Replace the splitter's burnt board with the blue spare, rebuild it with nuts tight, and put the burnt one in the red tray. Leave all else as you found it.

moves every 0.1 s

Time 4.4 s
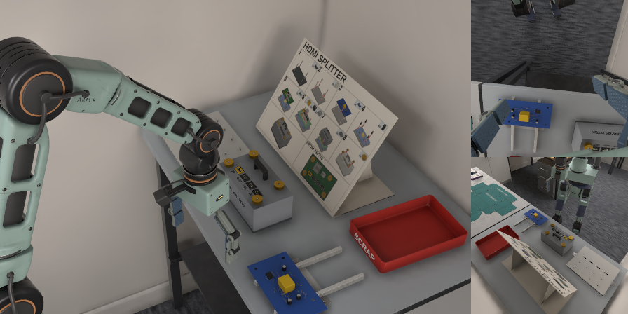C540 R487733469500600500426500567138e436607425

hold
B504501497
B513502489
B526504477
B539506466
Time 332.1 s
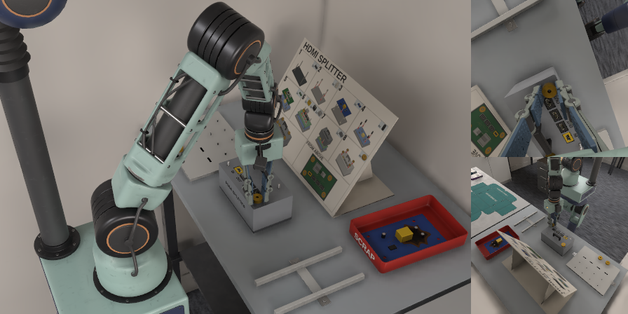C540 R516750522500600501404500472025e499615465

R500502501500560500500
R500502501500559500500
R500502501500560501500
R500502501500560501500
R500502501500560501500
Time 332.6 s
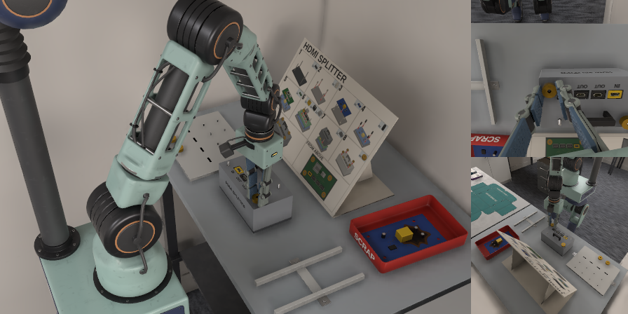C540 R516750522500600500442500581025e491612472

R500502501500560500500
R500502501500560500500
R500502501501559500500e492499507
R500502500501560500500
R500502500501560501500
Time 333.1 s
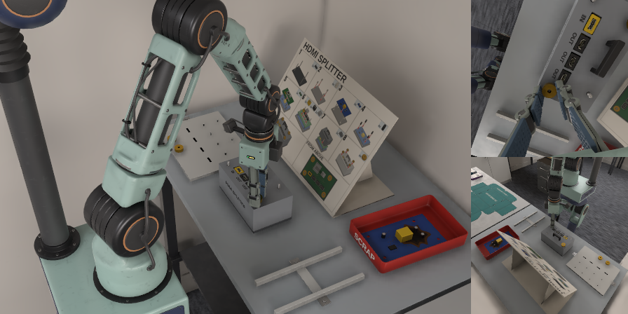C540 R516750522500600500548500587025e485611476

R500502500500560501500
R500502501500555500510
R500502501500535500506
hold
hold
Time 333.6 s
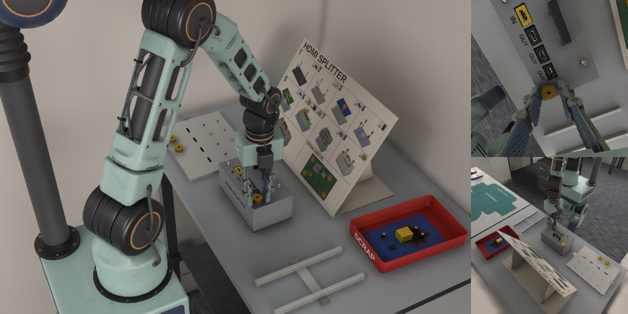C540 R516750522500600501595500530031e481611480

hold
R500500500
hold
hold
R500500500500475500500
R499500500500450499500
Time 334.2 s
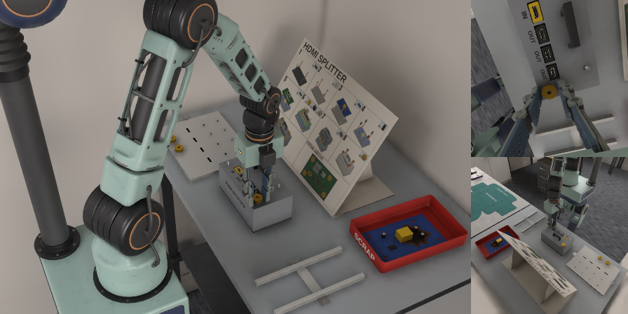C540 R516750522500600501584500554031e482611479

R500500500500441499500
R500499500500441500500
R500500500500442500500
R500500500500442499500
R499500500500441499500
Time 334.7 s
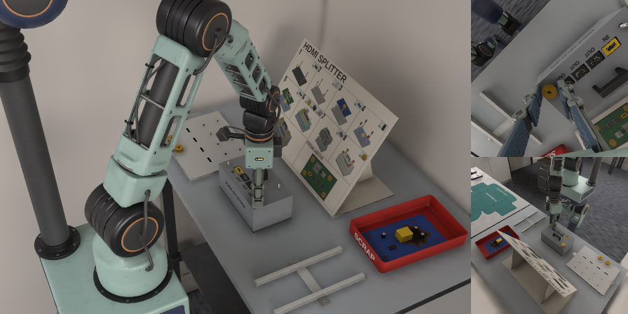C540 R516750522500600501500499600031e487612475

R500499500500440500500e515503488
R500500500500442500500
R500500500500442499500
R499500500500441499500
R500500500500442500500
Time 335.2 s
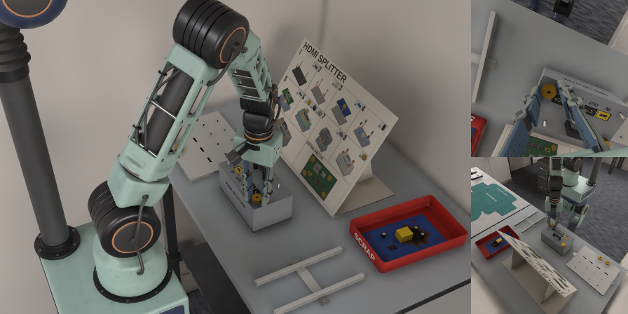C540 R516750522500600501406500533031e494613469

R500500500500440500500
R500500500500440499500e517506487
R500499499500442499500
R500500499500441500500
R500500500500441500500
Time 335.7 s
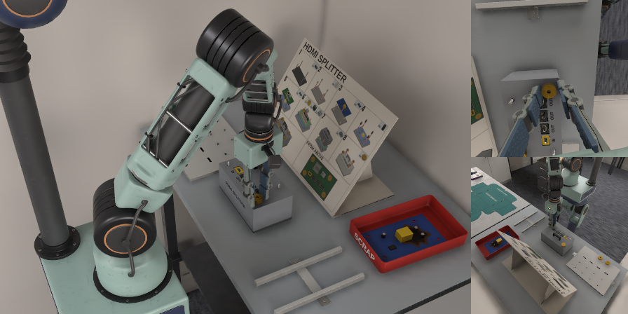C540 R516750522500600501430500429031e503616462

R500500500500440499500
R500500500500441499500
R500500500500441499500
R501500500500442500500e522516484
R500500500500441500500
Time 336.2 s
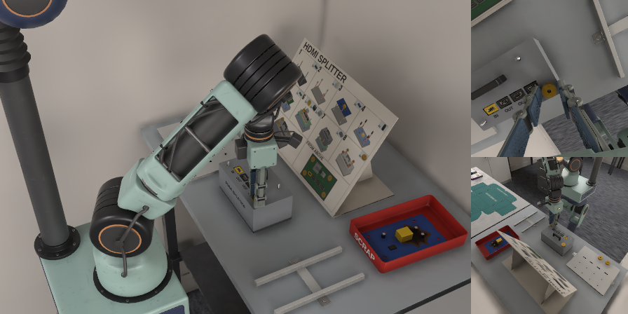C540 R516749522500600500523500403031e514623454

R501500500500441500500
R500500500500445499488
R500500501500467499500
R500500500500489500500
hold
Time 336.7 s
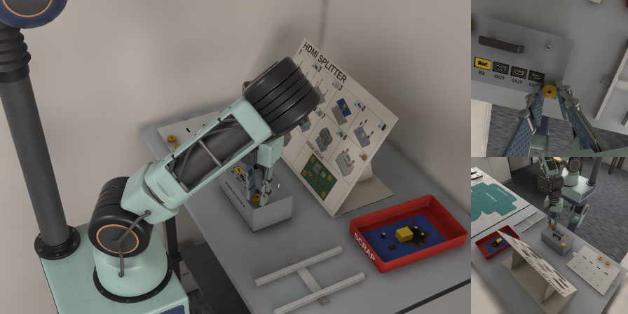C540 R516749522500600500584500445024e521630450

R500500500500504500500
R500500500500525500500
R500500499500548501500e486486509
R500500499500558501500
R499500499500558500500
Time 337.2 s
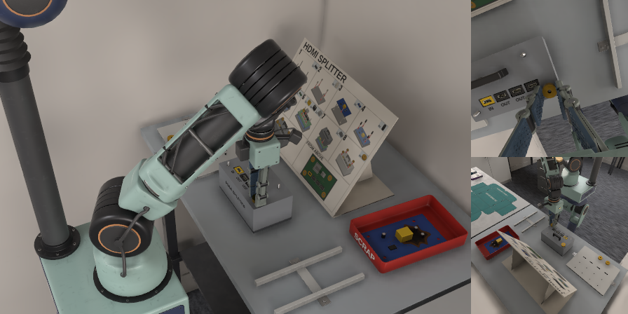C540 R516749522500600501528501404023e516624453

R499500500500559500500
R499500500500560501500
R499500500500559501500e482489513
R499500500500558501500
R499500500500560501500
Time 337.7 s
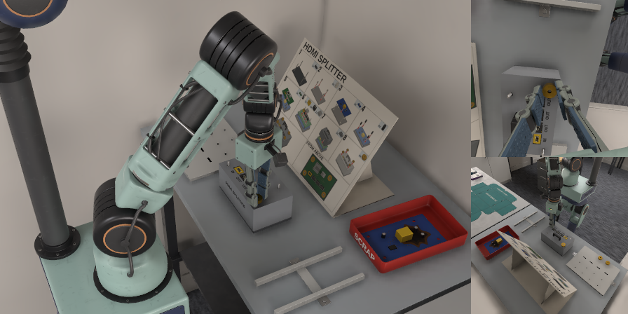C540 R516749522500600501433501426023e504617461

R499500500499559501500
R499500501499558501500
R499500501500559501500
R499500501500559501500
R500500501500559501500e489497509
